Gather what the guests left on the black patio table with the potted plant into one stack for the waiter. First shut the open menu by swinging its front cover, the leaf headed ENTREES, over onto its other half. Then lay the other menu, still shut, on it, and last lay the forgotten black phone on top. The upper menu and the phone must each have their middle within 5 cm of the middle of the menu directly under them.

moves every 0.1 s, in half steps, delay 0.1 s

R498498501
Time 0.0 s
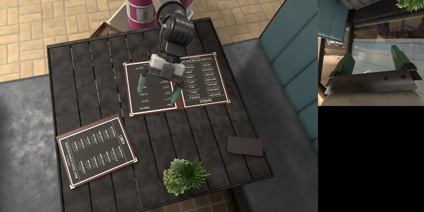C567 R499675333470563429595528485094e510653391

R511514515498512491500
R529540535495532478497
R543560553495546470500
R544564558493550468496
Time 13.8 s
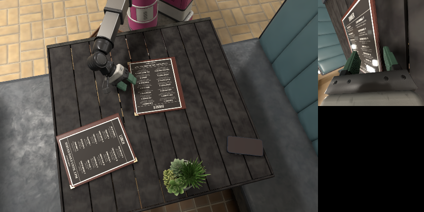C567 R471777396571567477430571489060e441744432

R444450433510532519500
R446482415513542526500
R446498405514548530500
R446504405514550530500
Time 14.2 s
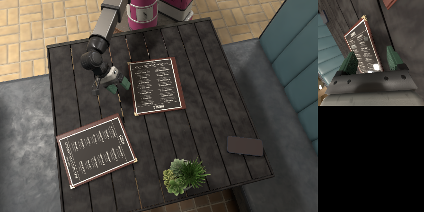C567 R461769384557576469422562508075e438733424

R446504405514552530500
R446502407514550530500
R446500407516550530500
R445500409516550530500
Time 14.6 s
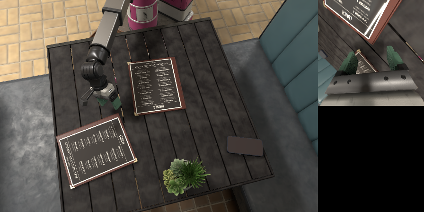C567 R449770364526589462420542543075e441728408

R445500409513550532500
R445500411513550532500
R447500412516550530500
R448504414514550530500
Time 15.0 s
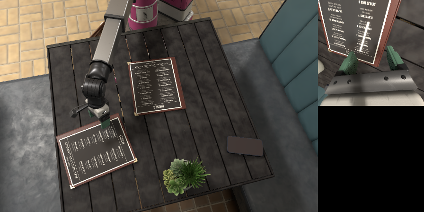C567 R438770346493595469434519573075e445725386

R455520428513542526500
R466534445510532521500
R481528469506518512500
hold
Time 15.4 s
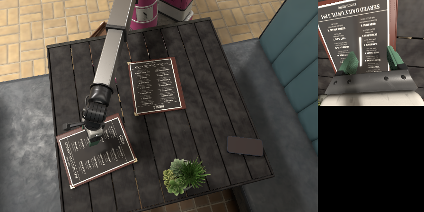C567 R429774330468593484457501590075e448729363

R498498501
hold
hold
hold
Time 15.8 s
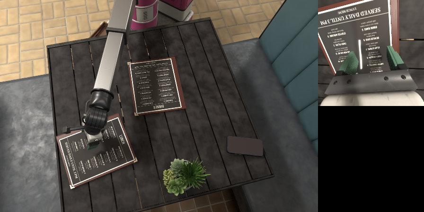C567 R428776329466593485460500592075e448731361

R498518500
R497538497
R497540497
R492526498
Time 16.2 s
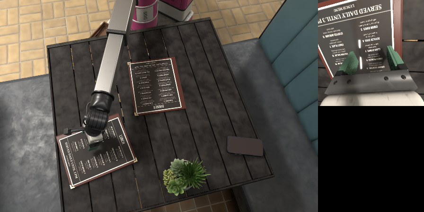C567 R428781328466593485460500592075e448735361

R473514494
R451504489
R436504485
R434504485
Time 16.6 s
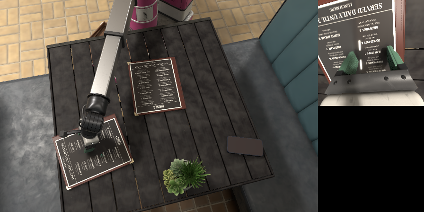C567 R422783327466593485460500592075e443738359

R434504485
R436502485
R434502485
R440502484
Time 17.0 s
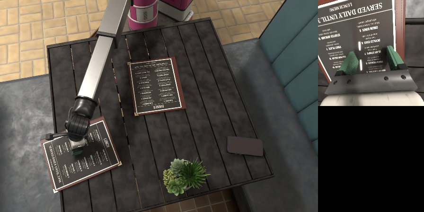C567 R409783324466593485460500592075e432738356

R459502490
hold
hold
hold
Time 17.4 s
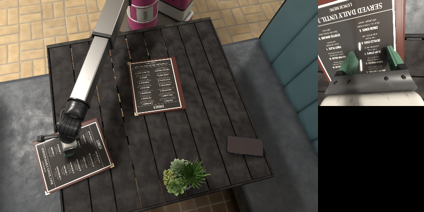C567 R402783322466593485460500592075e424738354

R480484506485500494500
R463466510470500487500
R448464519463500483500
R445476524463500483500
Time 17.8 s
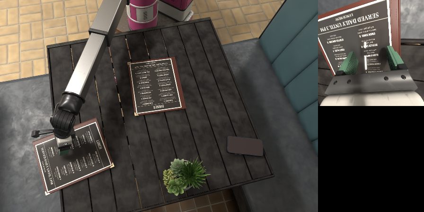C567 R398779323472592473460514591075e419735359

R443484526463498483500
R443486526463498483500
R445494526463498483500
R451504526465500484500
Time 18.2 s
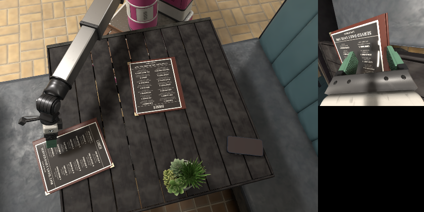C567 R386776328483584449463542583075e404735375

R467520517465500482500
R486534505463500481500
R501532488463498483500
R510522474465498484500
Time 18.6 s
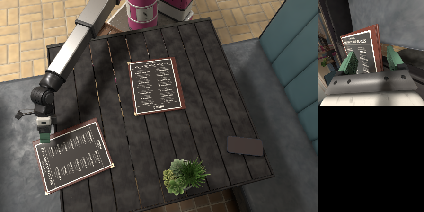C567 R380781331493570429470567568075e394744388

R515512462465500484500
R514506464467500484500
R512484476478500489500
R511462486
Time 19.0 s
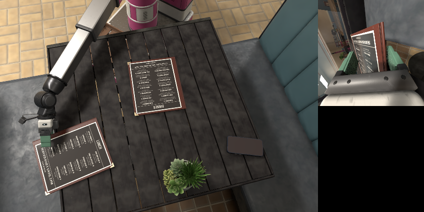C567 R382783324501552414477583550075e392755390

R511442490
R506430493
R504426491
R505426487500500500460
